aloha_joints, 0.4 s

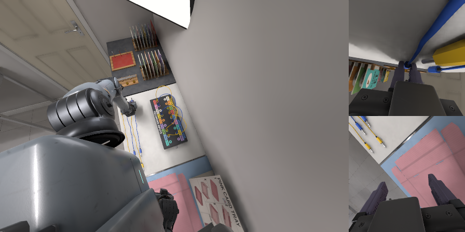R joints -48 14 -32 132 -20 -90 -1, 39 -54 227, -22 17 -96, 78 -57 -28, 94. L joints 4 54 -101 53 9 -51 -5, 62 707 18, 13 78 -61, -99 16 0, 15. Torso joints 706. Head 64 68. Camera 185 51 994, 16 34 -93, 90 -44 0
[0.070, 0.947, -1.761, 0.922, 0.150, -0.884, -0.079, 0.16, -0.839, 0.244, -0.563, 2.300, -0.354, -1.566, -0.018, 1.00, 0.706, 1.117, 1.187]

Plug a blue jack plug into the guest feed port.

[0.079, 1.007, -1.762, 1.019, 0.164, -0.919, -0.089, 0.00, -0.836, 0.244, -0.567, 2.299, -0.354, -1.567, -0.015, 1.00, 0.706, 1.116, 1.187]
